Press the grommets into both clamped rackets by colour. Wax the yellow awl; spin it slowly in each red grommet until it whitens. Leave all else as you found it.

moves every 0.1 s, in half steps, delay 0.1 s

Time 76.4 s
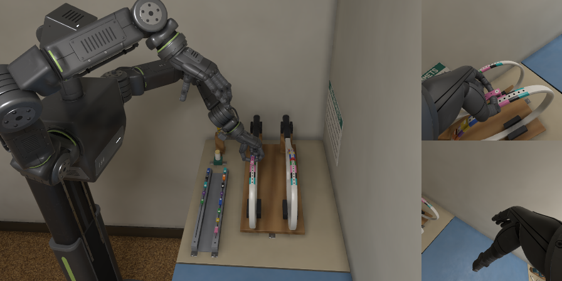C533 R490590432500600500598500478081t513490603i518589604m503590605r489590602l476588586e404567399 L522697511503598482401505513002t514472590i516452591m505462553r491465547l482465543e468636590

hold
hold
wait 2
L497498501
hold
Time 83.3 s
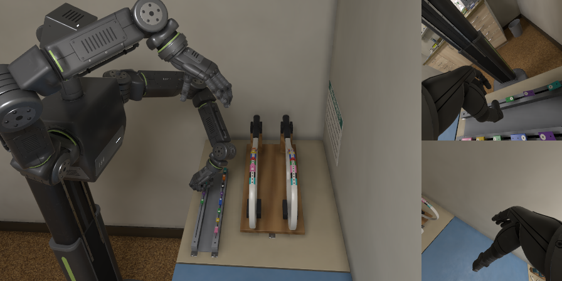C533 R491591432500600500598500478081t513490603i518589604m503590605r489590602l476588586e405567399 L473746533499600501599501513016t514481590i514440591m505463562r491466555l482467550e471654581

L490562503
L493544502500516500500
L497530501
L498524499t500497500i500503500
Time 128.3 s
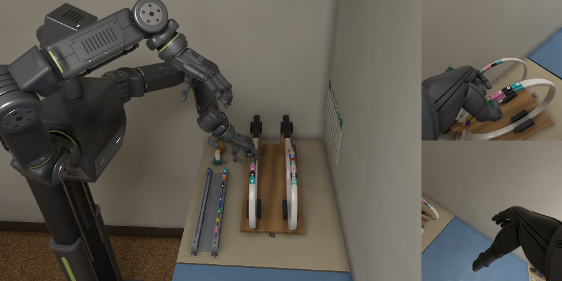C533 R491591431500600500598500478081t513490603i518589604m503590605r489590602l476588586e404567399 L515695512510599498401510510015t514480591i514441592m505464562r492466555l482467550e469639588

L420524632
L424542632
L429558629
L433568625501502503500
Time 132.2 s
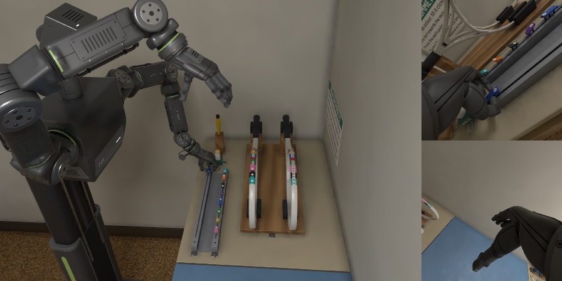C533 R491591432500600500598500478081t513490603i518589604m503590605r489590602l476588586e405567399 L478762584506600499401506513004t514473590i515449592m505464562r492466555l482467550e440650609

Lt501501499i500501499
Lt501498498i501502498m500500499r500500499l500500499
L498498499t501496497i501504497m500500497r500500497l501500498
L498494499500502500500t500496498
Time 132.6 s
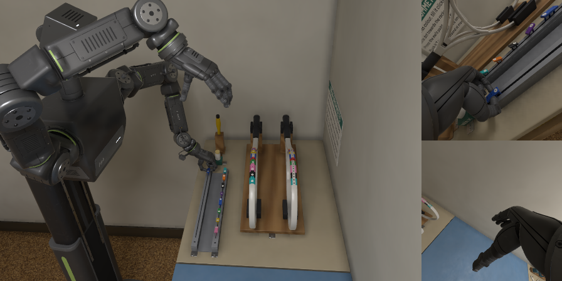C533 R491591432500600500598500478081t513490603i518589604m503590605r489590602l476588586e405567399 L478762584506600499401506513004t515474590i516451591m505464562r492466555l482467550e440650609

L498488499t500495499i500505499m500500497l501500498
L498480499m500500497r500500498l500500498
L499470497i501505498r499500498l500500498
L500452494t501495498m500500497r499500498l500500498
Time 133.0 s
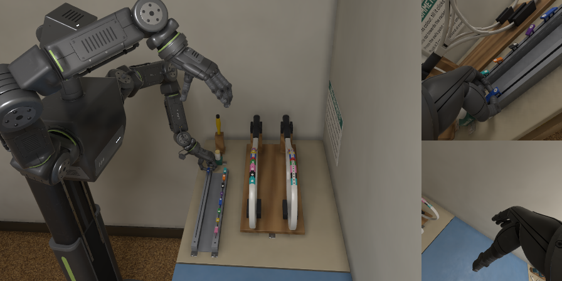C533 R491591432500600500598500478081t513490603i518589604m503590605r489590602l476588586e405567399 L478761584506600499401506514002t515472590i515452592m505463558r492466552l483467547e439649609

L503432491r500500498
L511402481m500500498r500500498l500499498
L520380469500500500500
L529364455m500499498r500499498l500499498
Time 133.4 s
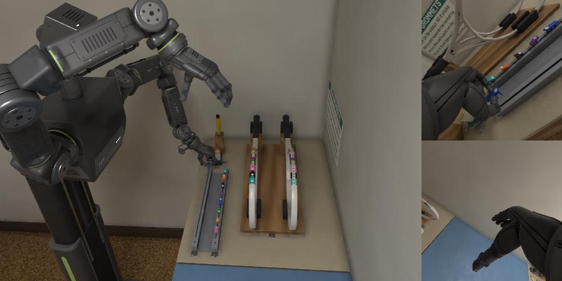C533 R491591432500600500598500478081t513490603i518589604m503590605r489590602l476588586e405567399 L479754583506600499401506514002t515472590i516452592m505463555r492466550l482467545e434643613

L536358443
L543358435
L548362428
L552368423
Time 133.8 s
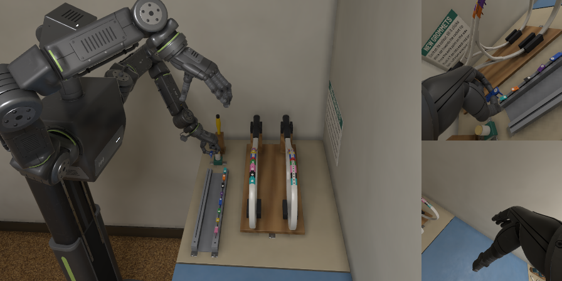C533 R490591432500600500598500478081t513490603i518589604m503590605r489590602l476588586e405567399 L485731575506600500401506513002t515472590i516452591m505462553r492465548l482466543e424633616

L556374418r500499499l500499500
L558380412
L562388408
L568396401
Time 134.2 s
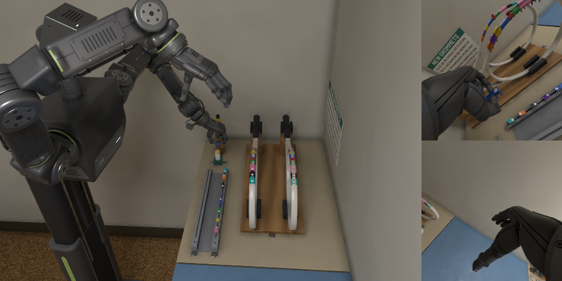C533 R491591432500600500598500478081t513490603i518589604m503590605r489590602l476588586e405567399 L494711563506600499401506513002t515472590i516452591m505462553r492465547l482465543e424631616

L572406396
L580420391
L586436389
L594460388e629534428
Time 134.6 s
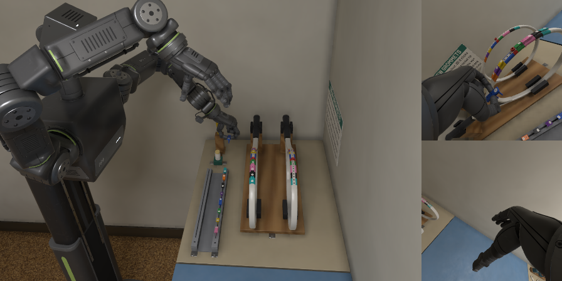C533 R491591432500600500598500478081t513490603i518589604m503590605r489590602l476588586e405567399 L505696548505600499401506514002t515472590i516452591m505462553r492464547l482465543e437635612

L595486397e621530421
L580514421
L560532447
L533532474
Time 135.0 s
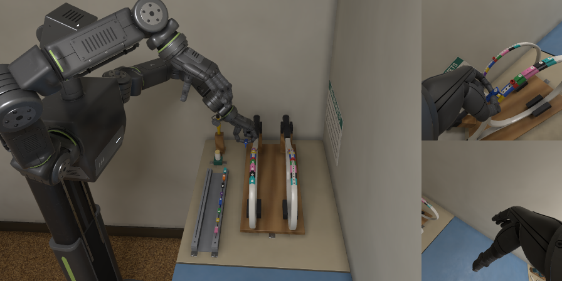C533 R491591432500600500598500478081t513490603i518589604m503590605r489590602l476588586e405567399 L518692533505600499401505514002t515472590i516452591m505462553r492464547l482465543e456640601

L512522490
hold
L498504499
hold
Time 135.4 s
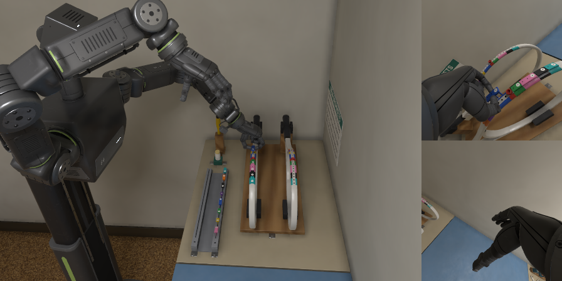C533 R491591432500600500598500478081t513490603i518589604m503590605r489590602l476588586e404567399 L524696528505600499401505514002t515472590i516452591m505462553r492464547l482465543e460643597

hold
hold
hold
Lt500494498i501506497r499499500
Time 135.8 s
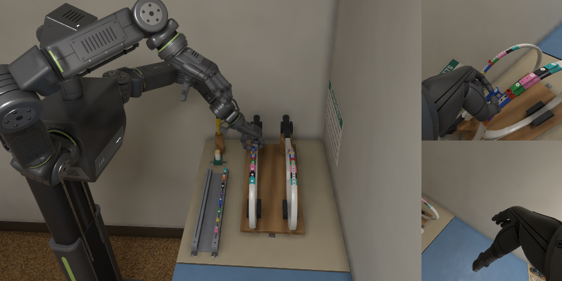C533 R491591432500600500598500478081t513490603i518589604m503590605r489590602l476588586e405567399 L524697528506600499401506514002t515472590i516452591m505462553r492464547l482465543e460643597

L497502501498496495500
L497508501496492492500
L497512501
L496512499498496495500
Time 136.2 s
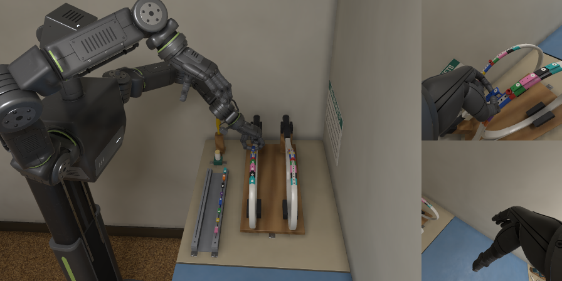C533 R491591432500600500598500478081t513490603i518589604m503590605r489590602l476588586e404567399 L524697528507600498401507512002t514472590i516452591m505462553r491464547l482465543e460643597

L496512499
L496512499
L498514499
L498514499
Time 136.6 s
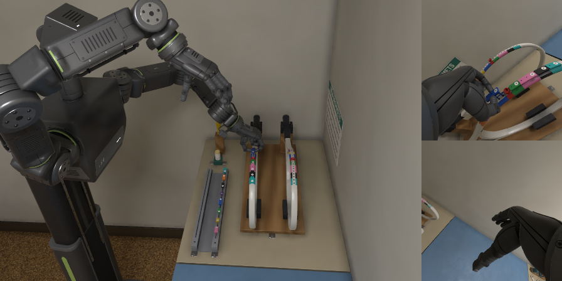C533 R491591432500600500598500478081t513490603i518589604m503590605r489590602l476588586e405567399 L524699528509600497401510510002t514472590i516452591m505462553r491464547l482465543e460645597

L498514499
L498512499
L498512499
L498512499
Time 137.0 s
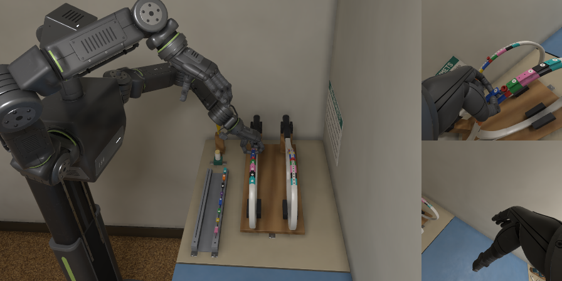C533 R491591432500600500598500478081t513490603i518589604m503590605r489590602l476588586e405567399 L524701528509600498401510510002t514472590i516452591m505462553r491464547l482465543e460646597

hold
hold
hold
hold
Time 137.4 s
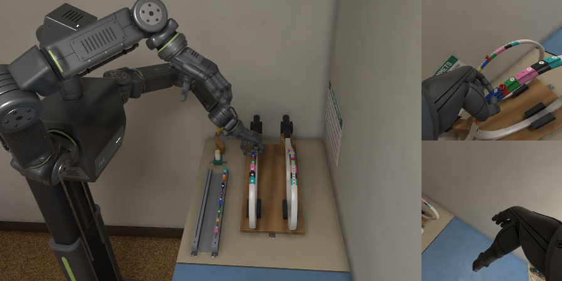C533 R491591432500600500598500478081t513490603i518589604m503590605r489590602l476588586e405567399 L524703528510600497401510510002t514472590i516453591m505462553r491464547l482465543e460646597

Lt501496499i501504498
Lt500499500i500501500
Lt500501500i500499500
Lt500502500i500499500
Lt500502500i500498499
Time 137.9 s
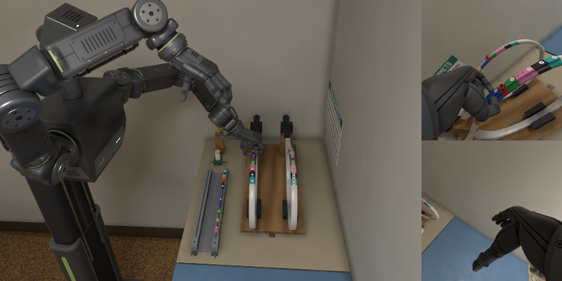C533 R491591432500600500598500478081t513490603i518589604m503590605r489590602l476588586e405567399 L524703528509600497401510510004t514473590i516451592m505462553r491464547l482465543e460646597

Lt500503500i500498500
Lt500506501i499493500m500500502r500500501l500500501
Lt499508500i498491500m500501505r500502503l500502502
Lt500504500m500501506r500502506l501502505
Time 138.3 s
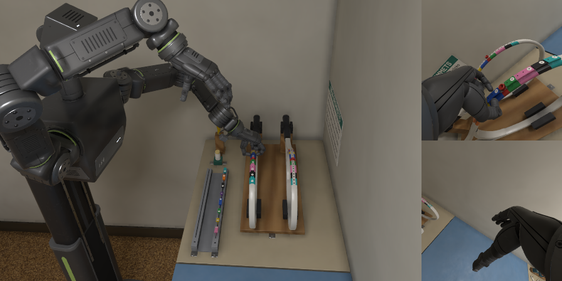C533 R491591432500600500598500478081t513490603i518589604m503590605r489590602l476588586e405567399 L525703528509600497401510510009t514477590i515448592m505462553r491464547l481465543e460646597

Lm500501506r500501504l500501503
Lt500499500m500500504l500500501
L496496501m500500503r500500502l500500501
L496492501
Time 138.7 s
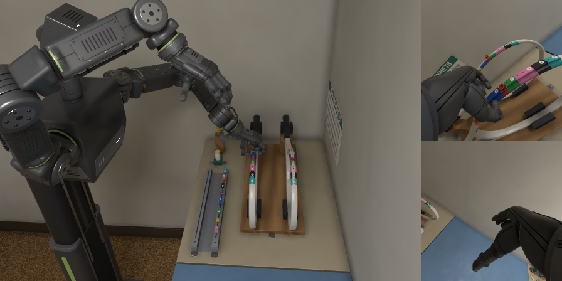C533 R491591432500600500598500478081t513490603i518589604m503590605r489590602l476588586e405567399 L524703528509600497401510510016t514481590i514441592m505464561r491466552l481467547e460646597

L497482501
L494470498r500500502l501500501
L481452495498500499500l501500501
L460440487494500500500
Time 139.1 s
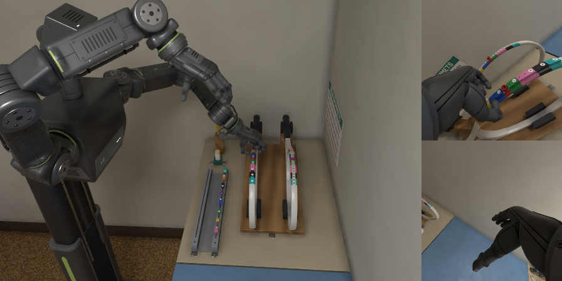C533 R491591432500600500598500478081t513490603i518589604m503590605r489590602l476588586e405567399 L524701529509600497401510510016t514481590i514441592m505464562r491466555l482467549e459645597

L427446471487500502500l500500501
L399466455477500504500
L387504437466502505500e480504514
L390540428457502506500
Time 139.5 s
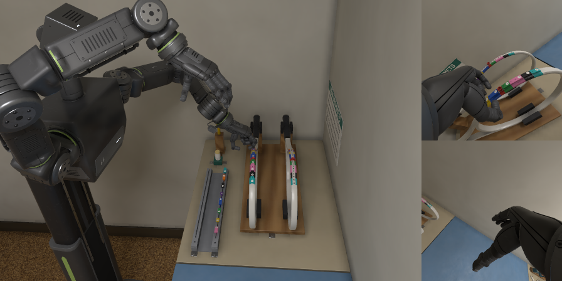C533 R491591432500600500598500478081t513490603i518589604m503590605r489590602l476588586e404567399 L513693524509599490401510510016t514481590i514441592m505464562r491466555l482467550e457643600

L402574424454502509500
L415596424454504509500
L428612429461504509500
L437622432470504506500
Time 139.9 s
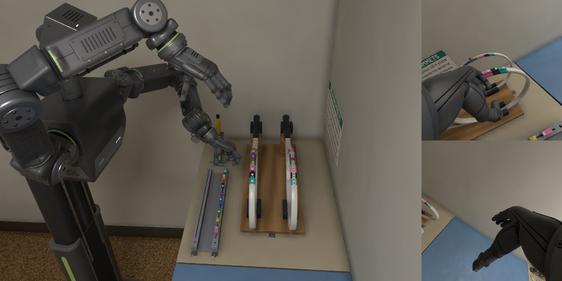C533 R490591432500600500598500478081t513490603i518589604m503590605r489590602l476588586e405567399 L500702513506595470401509508016t514481590i514441592m505464562r491466555l482467550e454648601

L446630438
L452636440492502504500e509590446
L459640444503502503500
L465642449510504502500
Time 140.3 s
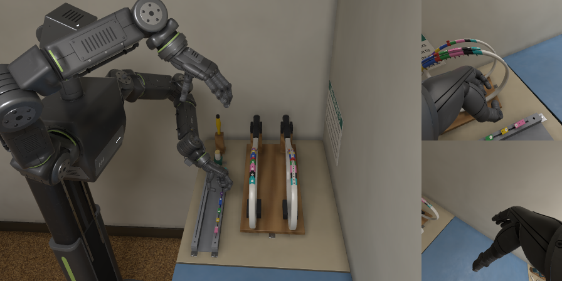C533 R491591432500600500598500478081t513490603i518589604m503590605r489590602l476588586e405567399 L491725502502591458401507509016t514481590i514441592m505464562r491466555l482467550e454662595

L473642456513504500500
L479636465513502498500e496578428
L483618477e494562440
L488594485507500498500
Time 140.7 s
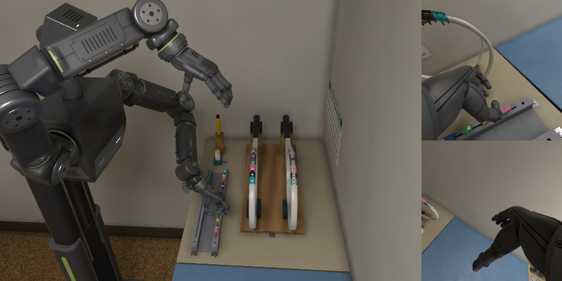C533 R491591432500600500598500478081t513490603i518589604m503590605r489590602l476588586e405567399 L487747495501593463401505511016t514481590i514441592m505464562r491466555l482467550e455675584

L494570493
L496552499t501497500i501503500
L497540501t500498500i500502500
L497528501t501495499i501505498m500500498r500500498l501500499
